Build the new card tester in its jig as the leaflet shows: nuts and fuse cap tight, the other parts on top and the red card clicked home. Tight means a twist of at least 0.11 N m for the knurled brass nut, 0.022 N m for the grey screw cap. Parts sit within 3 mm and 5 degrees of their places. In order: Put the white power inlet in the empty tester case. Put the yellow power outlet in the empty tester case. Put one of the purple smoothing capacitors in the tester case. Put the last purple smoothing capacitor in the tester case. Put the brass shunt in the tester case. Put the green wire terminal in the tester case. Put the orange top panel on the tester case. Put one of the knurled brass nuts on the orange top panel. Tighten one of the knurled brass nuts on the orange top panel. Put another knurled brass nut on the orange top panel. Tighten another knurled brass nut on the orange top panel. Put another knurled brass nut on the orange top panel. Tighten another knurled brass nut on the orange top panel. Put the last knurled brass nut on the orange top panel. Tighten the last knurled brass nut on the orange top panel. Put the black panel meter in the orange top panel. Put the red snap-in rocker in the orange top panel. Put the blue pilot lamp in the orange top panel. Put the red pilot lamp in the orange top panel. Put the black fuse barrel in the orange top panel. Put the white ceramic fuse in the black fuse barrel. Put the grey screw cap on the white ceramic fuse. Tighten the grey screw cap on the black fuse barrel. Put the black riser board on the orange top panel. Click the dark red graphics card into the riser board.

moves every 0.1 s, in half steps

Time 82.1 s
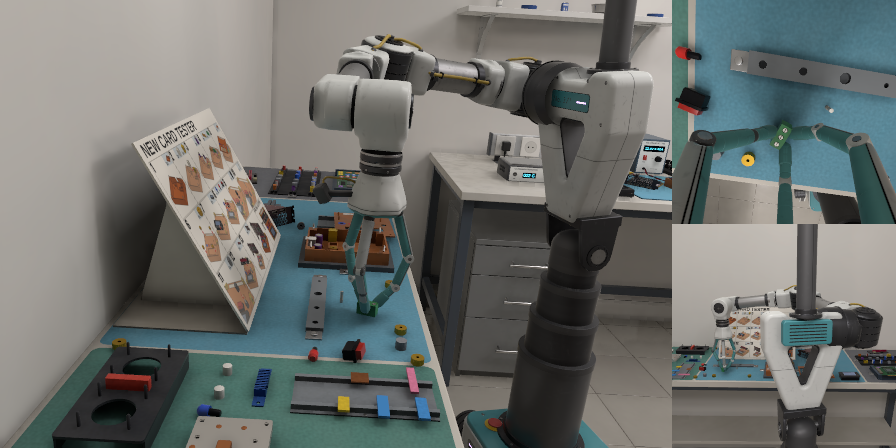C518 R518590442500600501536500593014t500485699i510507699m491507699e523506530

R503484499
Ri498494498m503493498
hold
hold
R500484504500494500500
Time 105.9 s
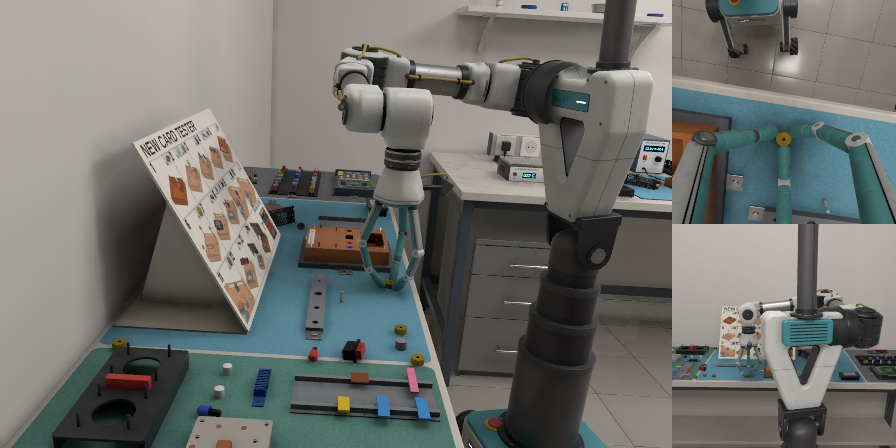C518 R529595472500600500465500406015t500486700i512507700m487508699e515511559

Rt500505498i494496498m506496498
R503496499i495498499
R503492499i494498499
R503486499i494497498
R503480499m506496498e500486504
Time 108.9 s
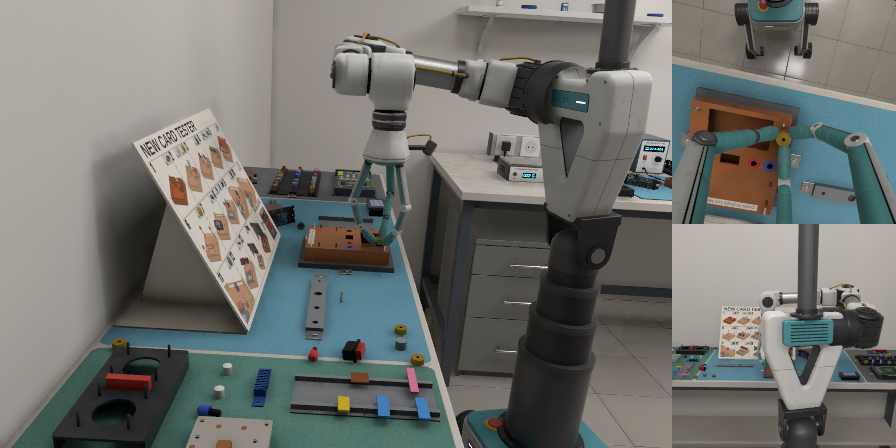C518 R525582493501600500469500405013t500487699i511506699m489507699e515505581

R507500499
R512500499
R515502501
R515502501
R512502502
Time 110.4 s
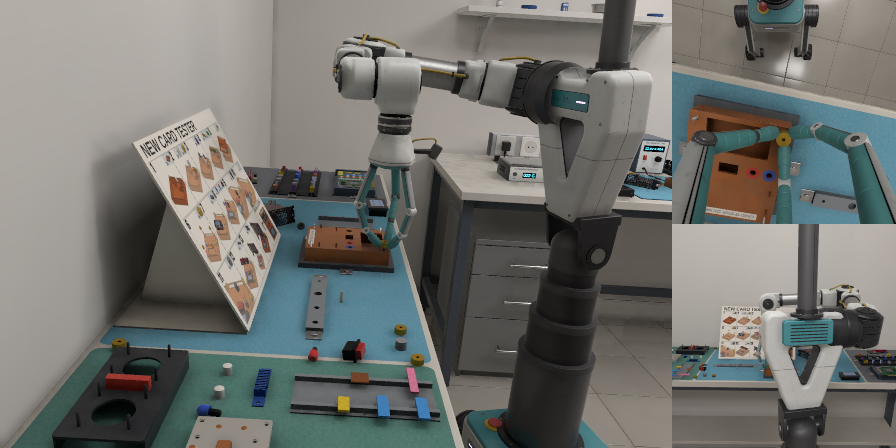C518 R527584494501600500469500405013t500487699i511506699m488507699e515506581

R502498501
hold
R501500498t500503500m506496499
hold
R502502496
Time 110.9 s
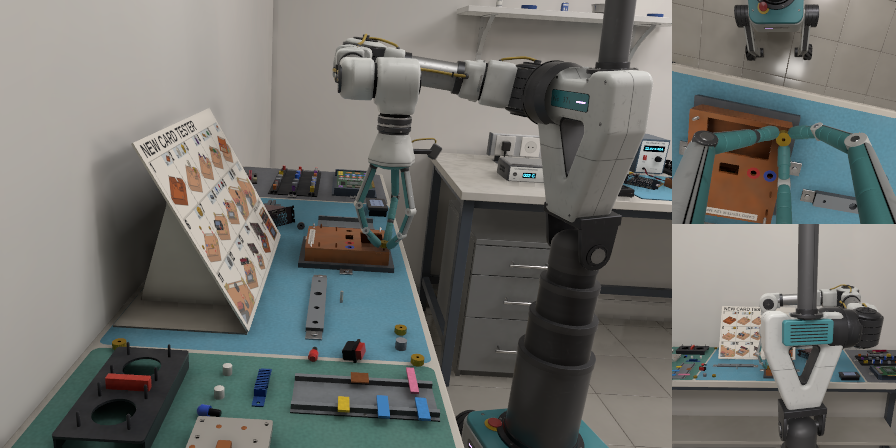C518 R527584494501600500469500405013t500487700i510507699m488507699e515506582

R504504497e500500504
R504504497e500500504
R503504499e501498503
hold
hold
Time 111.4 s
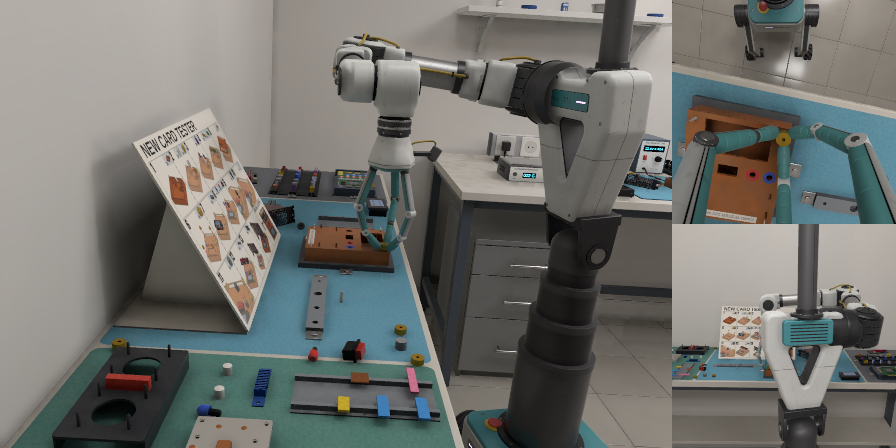C518 R527585494501600500469500405013t500487700i510507699m488507700e515505581

hold
R501500498501524498500
R503500499501552498500t500504498m507496497
R503500499501588498500t500505498i493497497m508496496
R503500499502614501500t500504499i494498498m507495497
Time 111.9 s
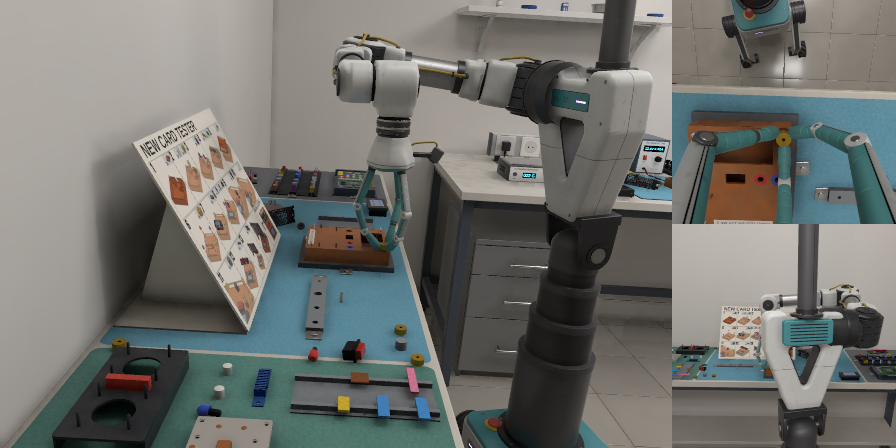C518 R527585494502600500446501416013t500487699i511506699m489507699e515505582

R504498497502628501500t500504499i493498497e502488501
R504498497504634502500t500503499i494498498m506495498
R503498499503636499500
R503500499503636499500
R503498499502636501500i493498498e502488505
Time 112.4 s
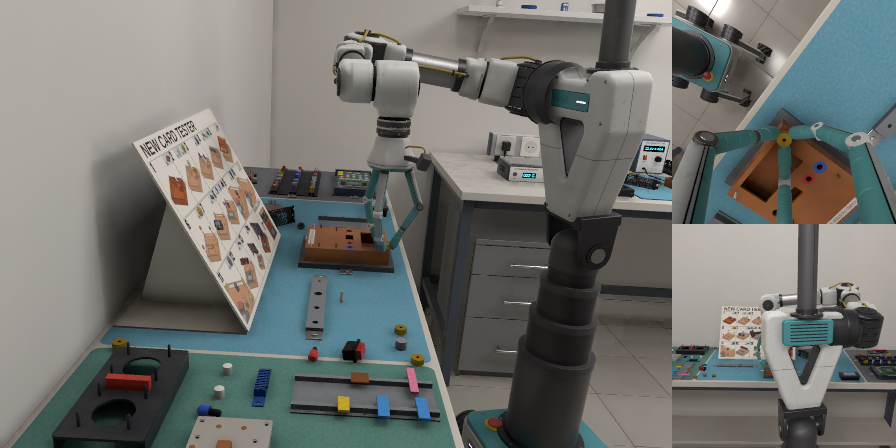C518 R527585494502600500400502497013t500488699i511507699m489508699e515503581

R503498499502636501500t500504499i492497498m507494497
R504498497502638501500i491497497m508493497e503484504
R503500499503638499500
R503498499503636499500t500505499i490497497e504480497
R504498497503636499500
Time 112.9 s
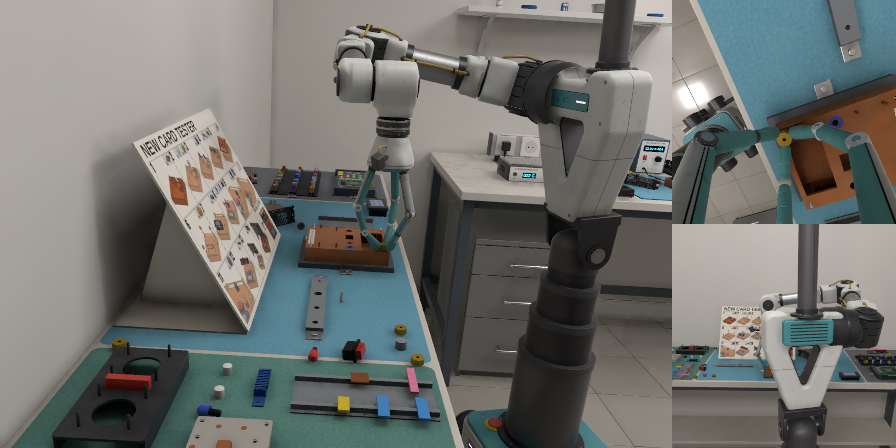C518 R527585494502600500444501583013t500488699i511507699m489507699e516499581

R505498498502636501500
R505498498502636501500
R505498498502636501500
R505498498503636499500e504484497
R504498497503636499500
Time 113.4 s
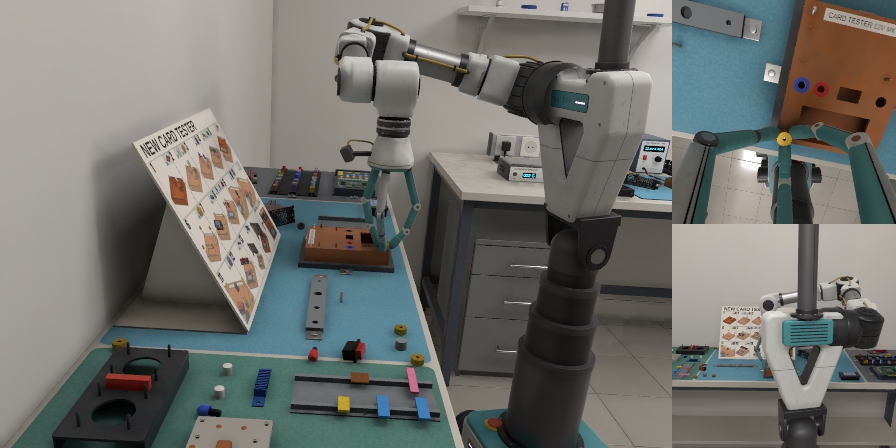C518 R527585494501600500540500592013t500488699i511507699m490507699e516496580

R504498497503636499500
R504498497503636499500e504480500
R504498497503638499500
R504498497503638499500
R504498497502636501500
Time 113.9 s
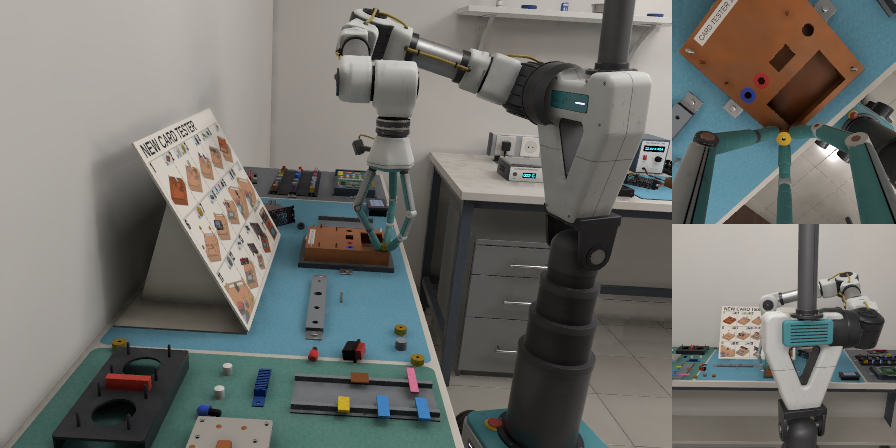C518 R527585494502600500599498515013t500487700i511507699m490507699e518491579

R504498497502636501500e507474499
R504498497502636501500t500505498i491498497m505495498
R504498497503636499500t500506498i490497497m506495498
R504498497503634499500
R503498499503616499500t500506498i494496498m505496498
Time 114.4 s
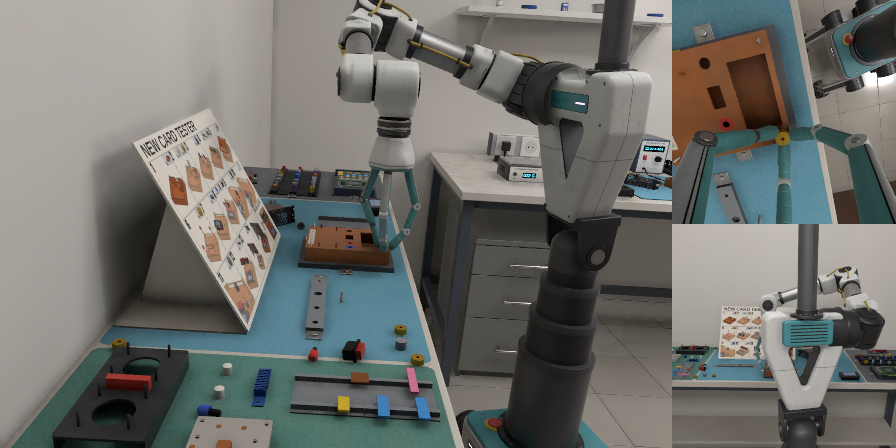C518 R527585494502600500566499425012t500486700i509508699m489506699e519485578

R503498499503594499500t500505498i497497498m504496498e507478495
R503498499502558501500
R503498499500528500500i497496498
Ri495495499m505495498
Ri496496499m504496498
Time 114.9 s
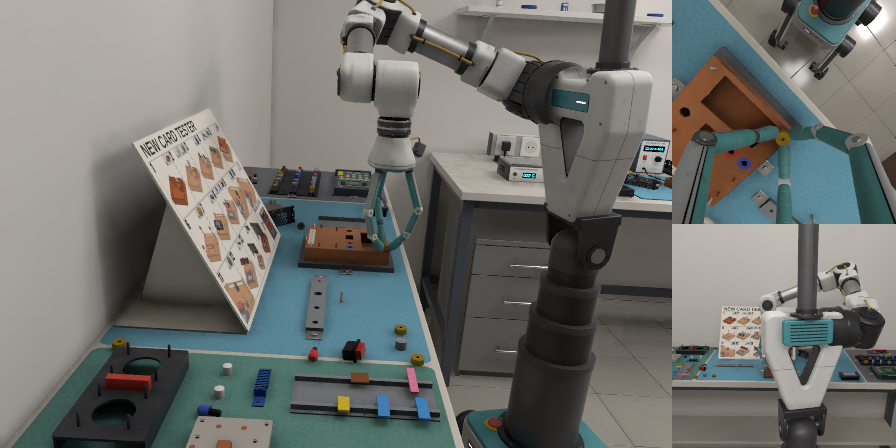C518 R527585494501600500528500404013t500486699i510507699m489507699e520482577

R503498499
Rt500504499i497497499m503497499
Rt500501500i499499500m501499500
Rt500499500i501500500m499500500
Rt500499500i501501500m499501500
Rt500498500i502501500m498501500
Rt500497500i502501500m498501500
Rt500498500i502501500
Ri503501500
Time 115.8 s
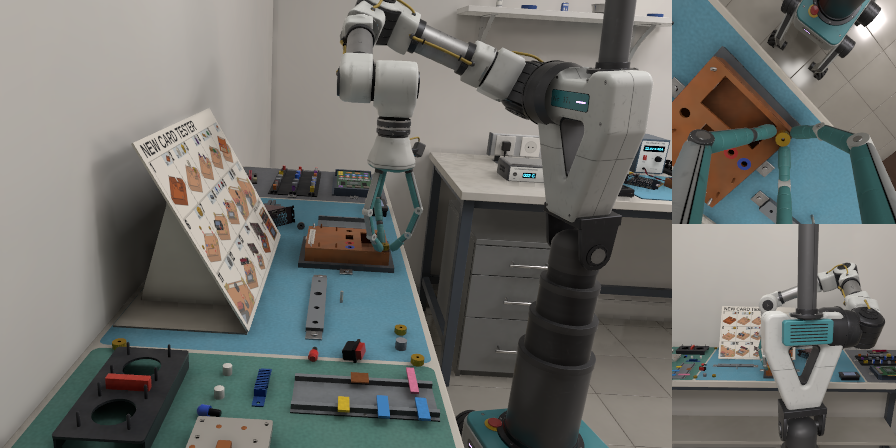C518 R527585494502600500528499404019t500483699i512509700m486508699e520482577

Rm499500500
R501492498501500503500i502500500m499500500
R501488498
R501482498500500504500
R501482498
R501486498
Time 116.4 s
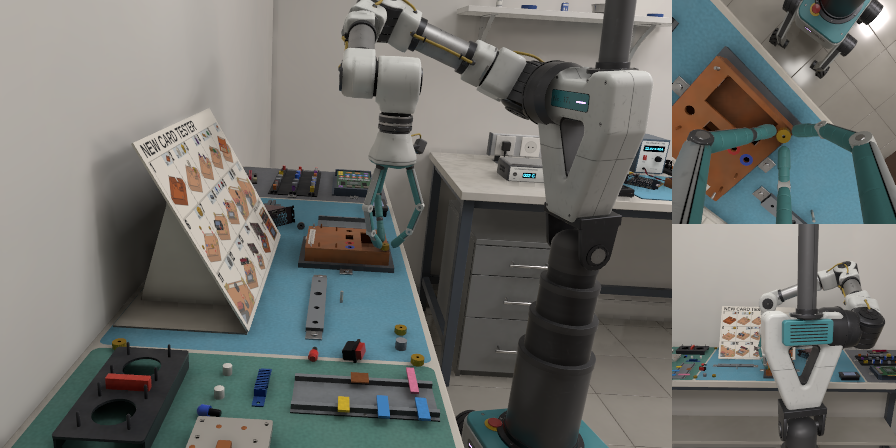C518 R527583494500600500528500404022t500483699i515509700m485509699e521480577

hold
hold
hold
R503498499500476500500t500503500i498498500m502499500
R503498499500448500500t500505500i496497500m504498500
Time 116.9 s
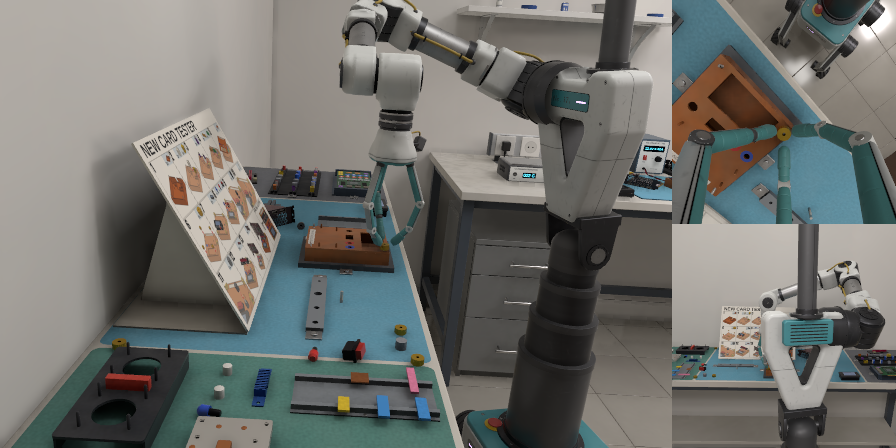C518 R527582494500600500535500406019t500484699i514508700m486508699e521480577

R503498499500410500500i496497500
R503498499500386500500t500505500i495497500m504498500
R503498499502370501500t500505500i496498500m504497500
R501498498502364501500t500501500i498499500m501499500
R501498498502362501500t500505498i493496497m507496497e491528509
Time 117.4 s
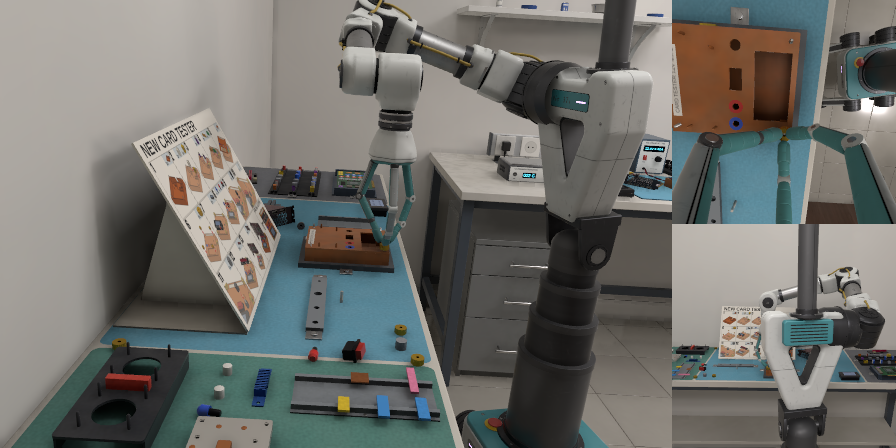C518 R527582494500600500594500466007t500490699i508505700m491505699e519486579

R504498497500362500500t500501500i499499500m502499500
R503498499500364500500t500503499i496498499m504498499
R503498499500364500500t500505499i494496498m506497498e494522508
R503498499500362500500t500499501i501501501m499501501
R504498497500362500500
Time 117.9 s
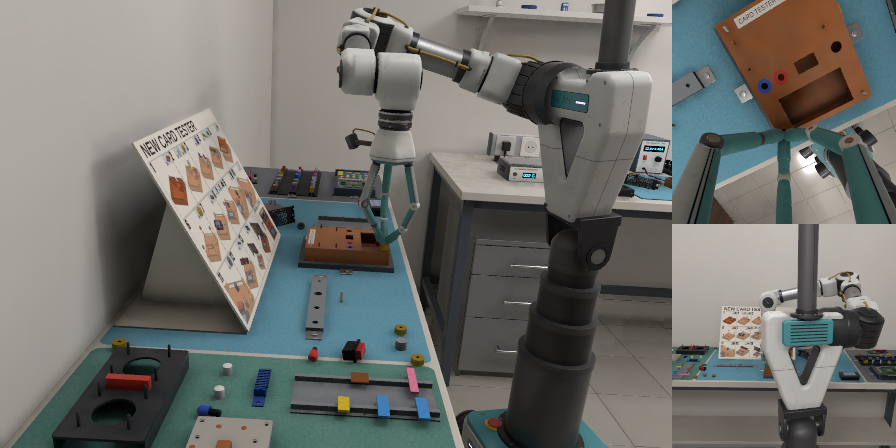C518 R527582494500600500579500562001t500493699i506503699m494504699e518491580

R503500499500362500500
R503500499500362500500e495522504
R501498498500362500500
R503498499499362502500
R504498497500364500500
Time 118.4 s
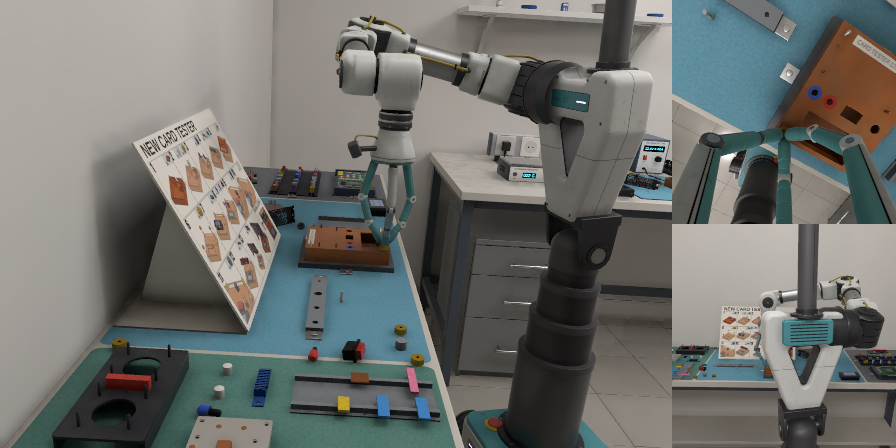C518 R527582494500600500489500599003t500492700i507504700m493504700e517496581

R503498499500364500500e497516505
R501498498500362500500
R501498498500362500500
R503498499500362500500
R503498499500364500500
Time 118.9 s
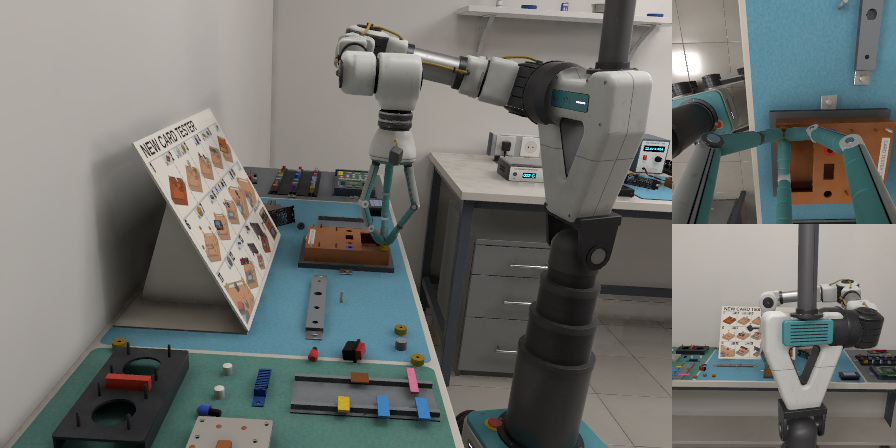C518 R527582494500600500410500543003t500492700i507504700m493504700e516499581

R504498497500362500500e498514504
R504498497500362500500
R503498499500362500500
R503500499500362500500
R503500499500362500500e499512502
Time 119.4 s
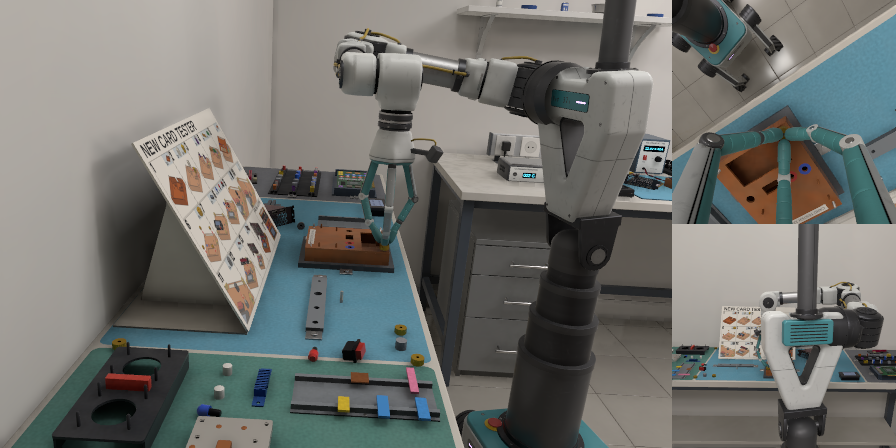C518 R527583494500600500416500446003t500492700i507504700m493504700e515503582

R502498496500366500500
R502496496500384500500
R503498499500408500500
R503506499500442500500
R503512499500476500500
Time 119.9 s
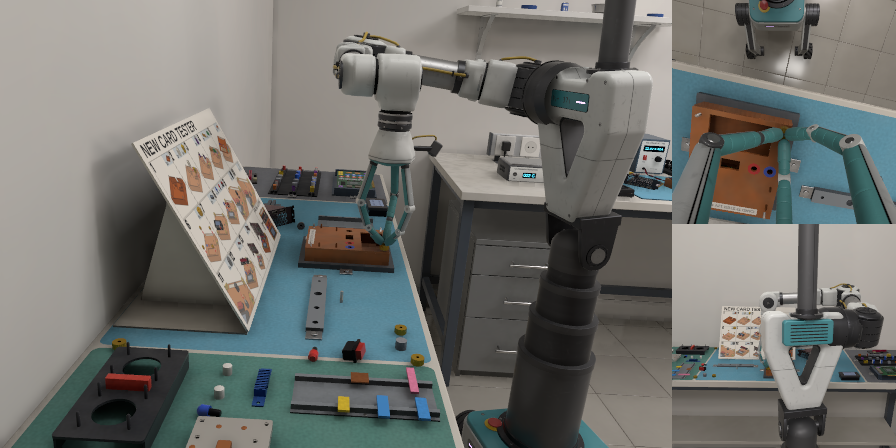C518 R527583494500600500472500404003t500492700i507504700m493504699e515505582

R503512499502516501500
R503510499502552501500
R503508499502588501500
R501508498500616500500i501501501e501494503
R503508499500632500500t500501499e502490501
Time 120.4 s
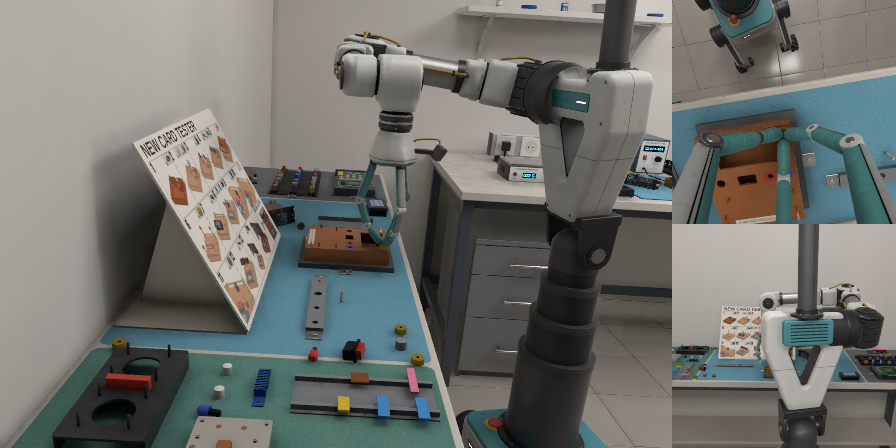C518 R527583494500600500429500430003t500491700i507503699m493504699e515504581

R503508499500640500500i502502501e502488505
R503508499500642500500
R503508499500642500500
R503508499501642498500
R503508499501642498500e502490501
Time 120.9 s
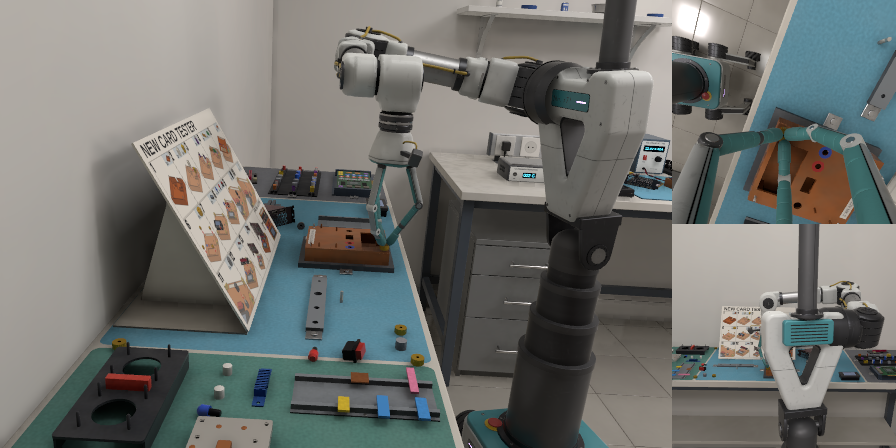C518 R527583494500600500403500524003t500492699i507503699m493505699e515502581

R503508499500642500500i502503502m499500502
R503508499500642500500i501501501m500500501
R503508499500642500500t500504498i495497498m505496498
R501508498500642500500t500500501i501501501m499499501
R502508496500642500500t500499501e502490501
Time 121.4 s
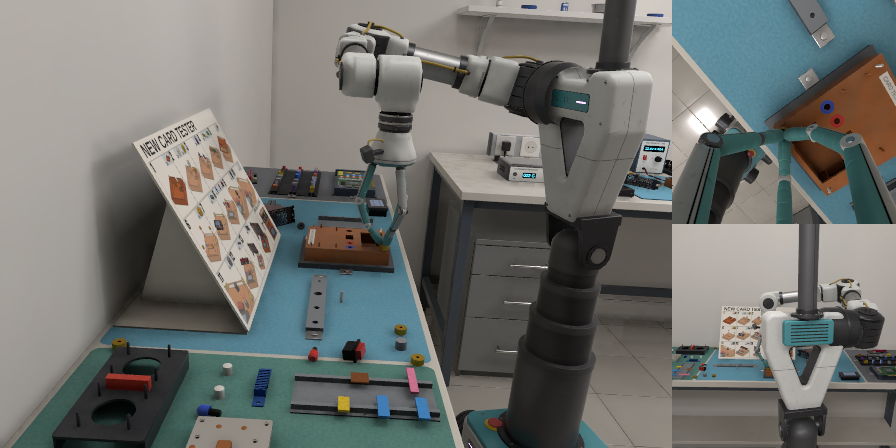C518 R527583494500600500470500596001t500494699i506503699m494505699e516499581

R502506496500642500500e504482502
R502508496500642500500
R501508498500642500500i502502502
R501508498500642500500t500497501
R501508498500642500500m497498502
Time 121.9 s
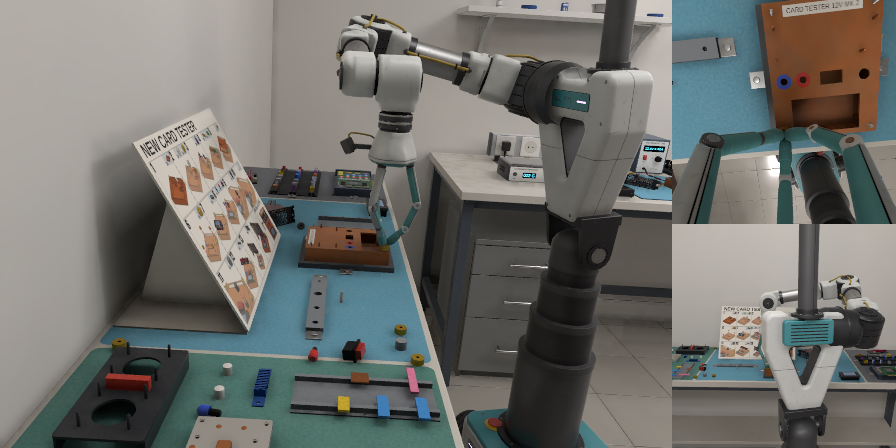C518 R527583494500600500567500575002t500493699i506503699m494505699e517495580

R501508498500642500500t500497501i503502502e504484497
R501508498500642500500m497497501e504478497
R501508498500642500500t500501499i503503501m496497501
R501508498500642500500
R501508498500642500500t500501500
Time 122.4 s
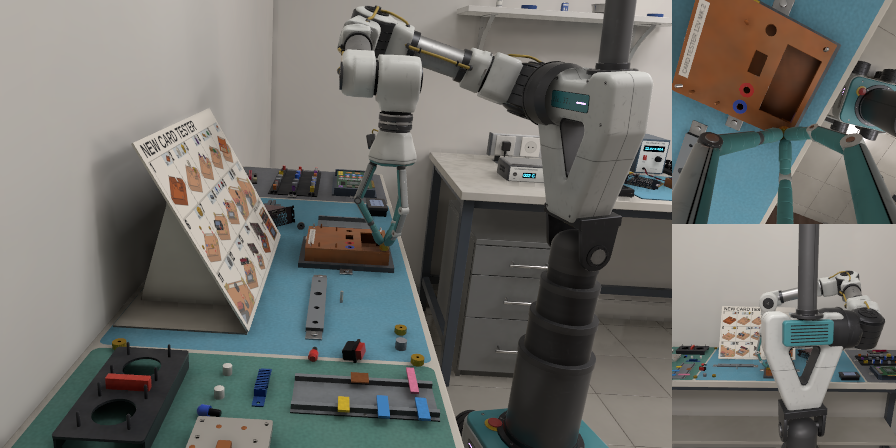C518 R527583494500600499598500482003t500492699i507503699m495505699e518490580

R501508498502642501500i503504502m495497502
R501508498502642501500
R501508498500638500500m494497502e507476495
R500508500500622500500e507478495
R502508501500598500500m493498502e505484498
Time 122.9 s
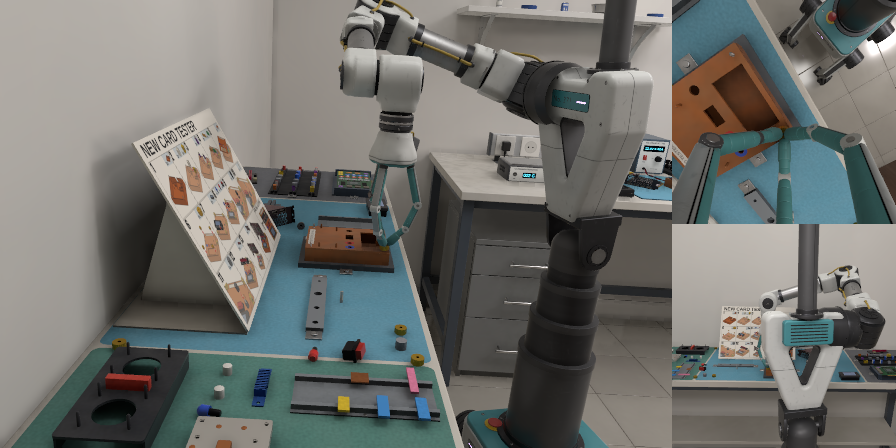C518 R527583494500600500541500409003t500491700i507503699m494504699e519485578

R502508501501562498500e503492499
Rt500501499i503505503m493498502e500502500
Rm493498502
Ri504505503
Rm493498503
R500506500m493498502
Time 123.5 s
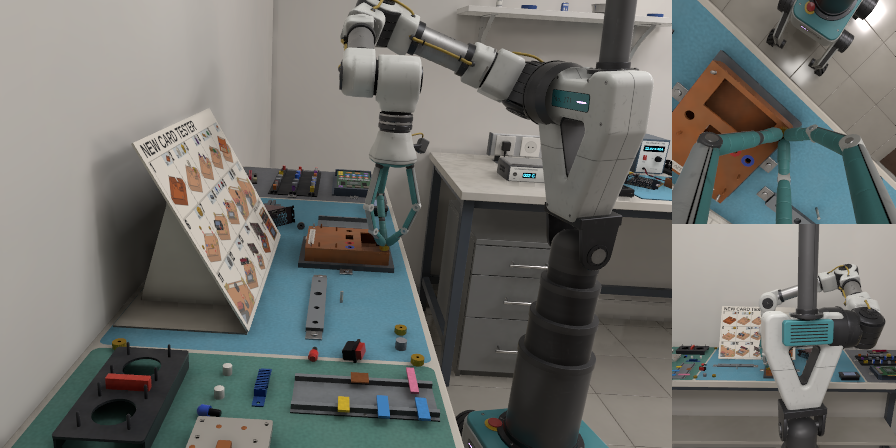C518 R527583494500600500523500403002t500491699i506503699m493504699e520483578

R500502500i505506503
R500496500502498501500
R500494500502476501500i506506502m492499502
R503496499500450500500m501502500
R504498497500414500500i502501501m505502499
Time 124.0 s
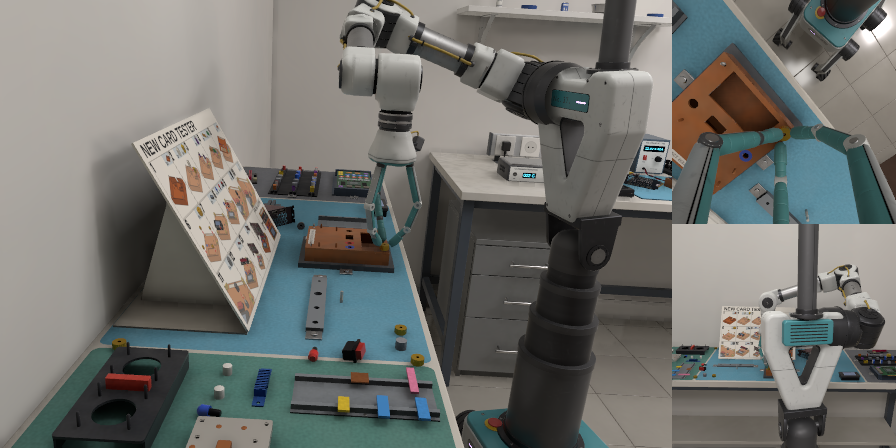C518 R527583494500600500534500406011t500492699i511509701m487503701e520484578

R503498499500386500500i497496499
R503498499500368500500i496495498m504500499
R503498499500362500500m502500499e493526510
R503498499499362502500
R503498499499362502500
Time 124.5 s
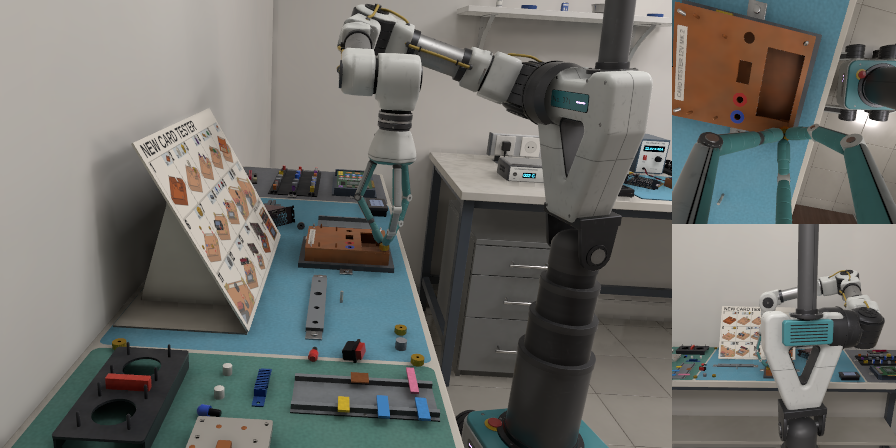C518 R527582494500600500595500470004t500492699i508504700m493504699e518489580

R504498497500362500500
R502498496500360500500e495524506
R501500498500360500500
R503498499500360500500
R503500499500362500500
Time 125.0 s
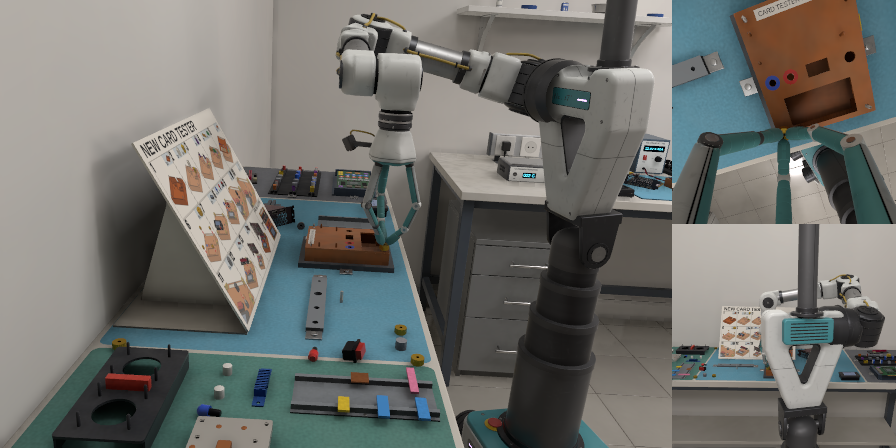C518 R527583494500600500568500574004t500492699i508504700m493504699e517494581

R501498498500362500500
R501500498499360502500e496520507
R503498499499360502500
R503498499499360502500
R503498499500362500500e498514504
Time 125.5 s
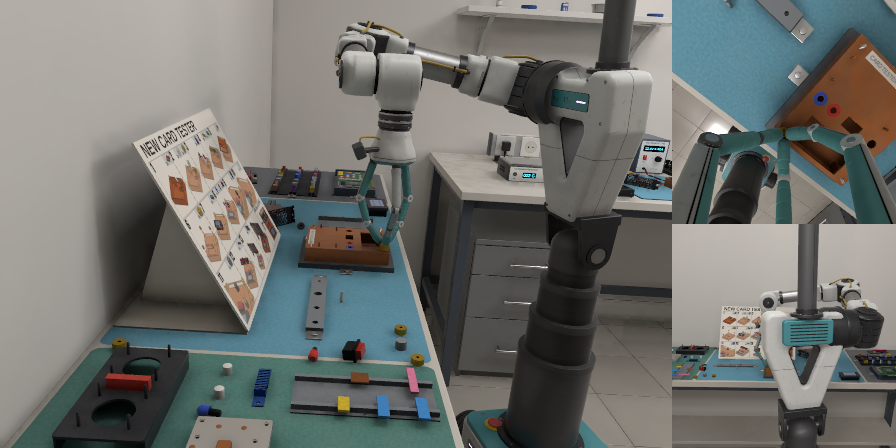C518 R527583494500600500472500596004t500492699i508504700m493504699e516498581

R504498497500360500500
R503498499500360500500
R504498497500360500500
R503498499500362500500
R504498497500362500500e498512504
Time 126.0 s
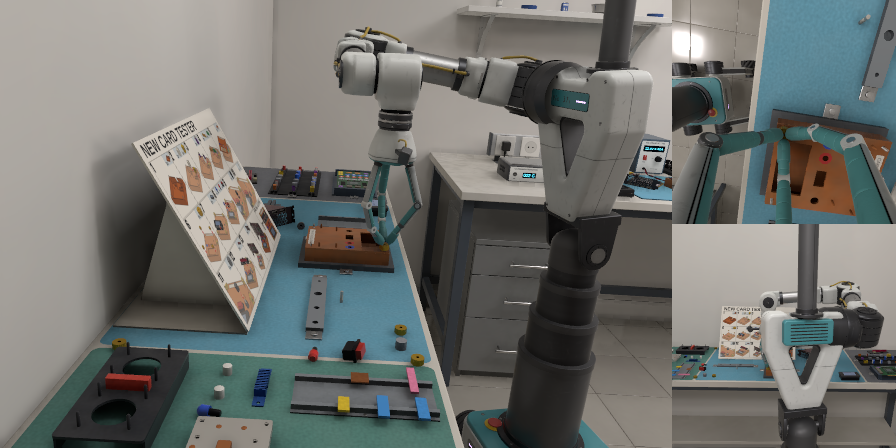C518 R527582494500600500406500535004t500492699i508504700m493504699e516502581

R503500499500360500500
R501498498500360500500
R501498498500360500500
R501498498500362500500
R503500499499364502500e500510500
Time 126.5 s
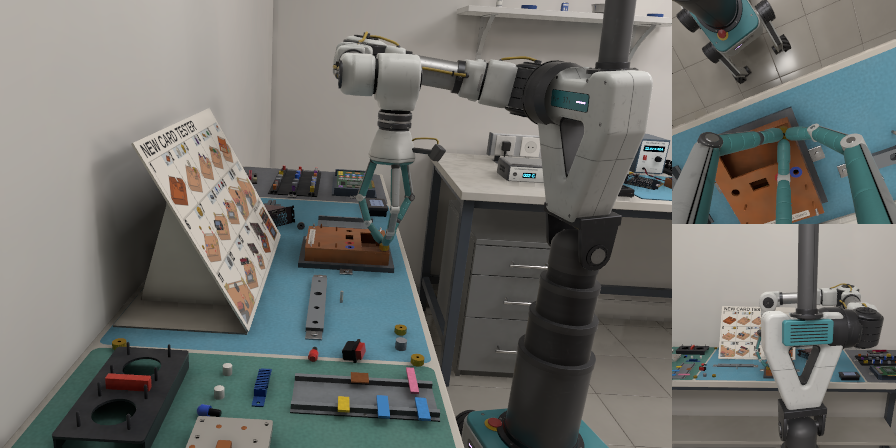C518 R527583494501600500428500430004t500492699i508504700m493504699e515505582

R503498499499382502500
R504498497499404502500
R504504497502442501500
R503512499502476501500
R503512499500516500500
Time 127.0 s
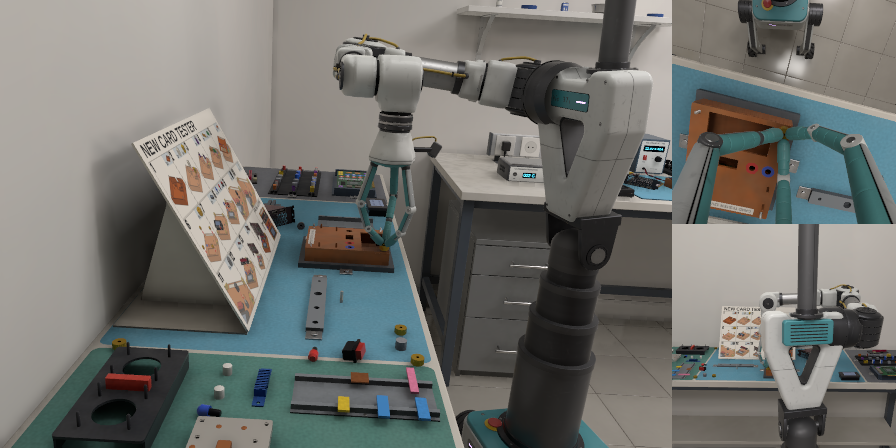C518 R527583494500600500473500404004t500492699i508504700m493504699e515506581

R503508499500550500500t500500501
R503508499500588500500
R503508499501616498500e501496498
R504508497500634500500t500499501i499499500m499500501e501492503
R502508496500640500500i498499499e501492503
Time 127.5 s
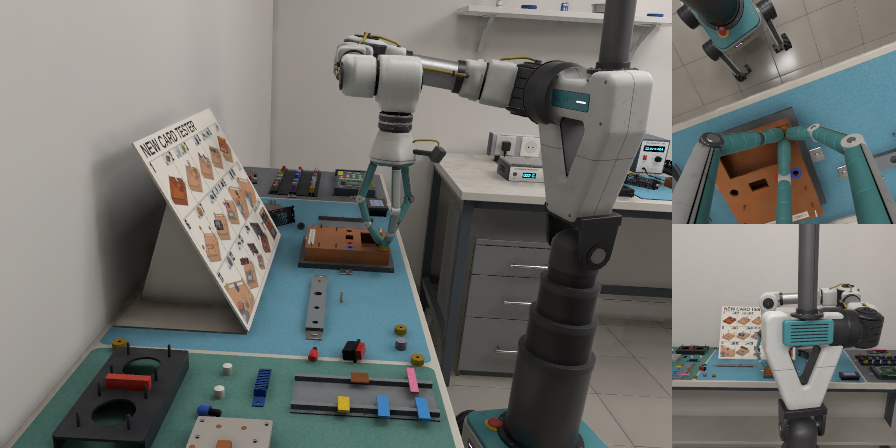C518 R527583494500600500423500436004t500492699i508505700m493504699e515505581

R502508496500642500500e501494503
R502508496500642500500t500498501m499500501e501496503
R501508498500642500500e502492505
R501508498500642500500
R502508496500642500500
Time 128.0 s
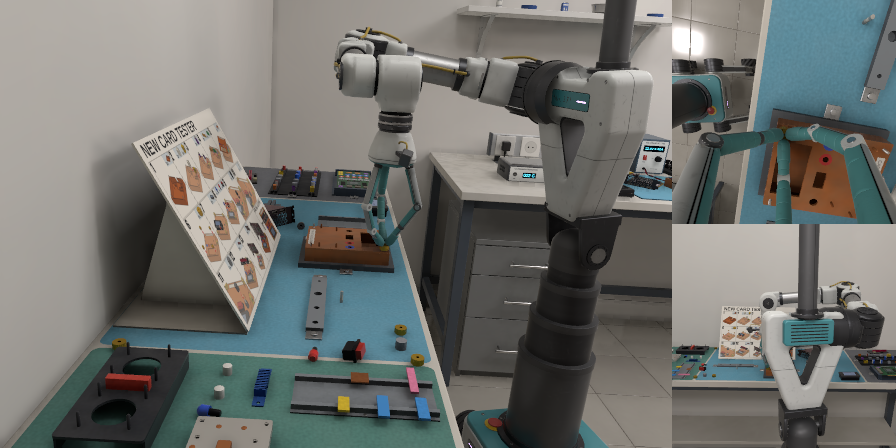C518 R527583494500600500406500533004t500492699i508505699m493504699e515502581

R502508496500642500500i498498500m499501502
R502508496500642500500
R501508498500642500500e503488504
R501508498500642500500t500498501
R503508499500642500500t500501500i498498499
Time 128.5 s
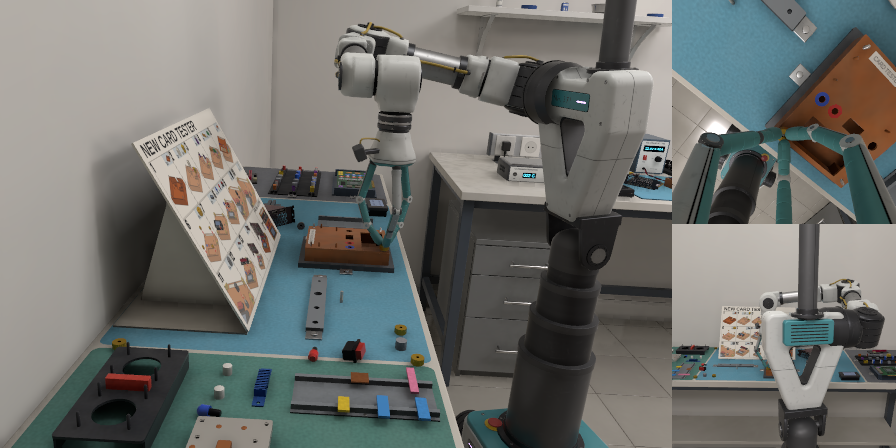C518 R527583494501600500490500599005t500491700i508504700m493504699e516499581

R504508497502642501500
R502508496502642501500
R502508496502642501500
R501508498499642502500t500500499i497498498e504486502
R500508500499642502500e504482505
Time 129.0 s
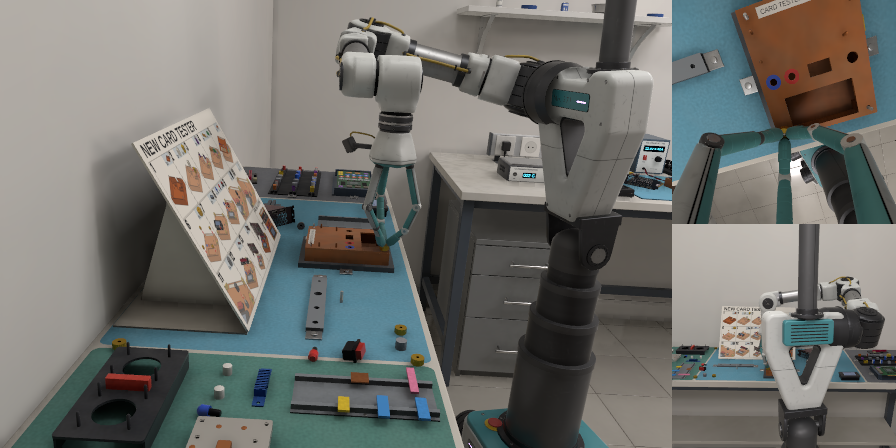C518 R527583494500600500580500560004t500492699i509504700m494504699e516496580

R500508500500642500500i496498498m497500502e504482500
R500508500500642500500e504486502
R500508500502642501500i495498498
R500508500502640501500m496501502
R500508500502642501500e506480497
